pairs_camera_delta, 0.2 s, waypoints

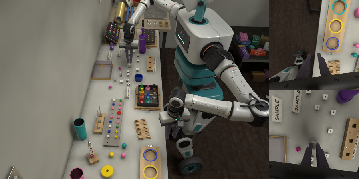R -39 -213 1648, 0 73 69, 100 6 -6, 14. L 175 224 1085, 0 73 69, -98 15 -16, 25. Base. Camera 1029, 0 -73 -69

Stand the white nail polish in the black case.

R: position x=+0 y=-13 z=-12 rotation rx=+0.0 ry=+0.0 rz=+0.1 grip=-14 | L: position x=+0 y=+0 z=+0
